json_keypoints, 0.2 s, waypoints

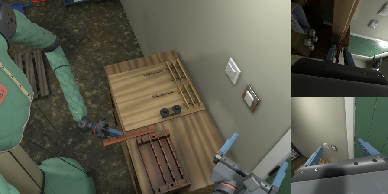R 879 -307 691, 65 75 -12, 76 -65 7, 110. L 497 102 4, 95 -33 0, 0 0 100, 26. Camera 611 -566 1285, 1 58 -81, 100 -2 0
{"right": {"points": [800.7, -396.9, 705.7, 829.1, -264.8, 686.9, 928.0, -348.7, 695.9]}, "left": {"points": [383.5, 141.6, 3.6, 496.9, 102.4, 26.9, 497.0, 102.4, -19.5]}}

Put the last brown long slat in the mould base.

{"right": {"points": [800.7, -396.7, 705.7, 829.1, -264.5, 686.8, 928.0, -348.5, 696.0]}, "left": {"points": [383.5, 141.0, 3.5, 496.9, 101.8, 13.8, 496.9, 101.7, -6.6]}}
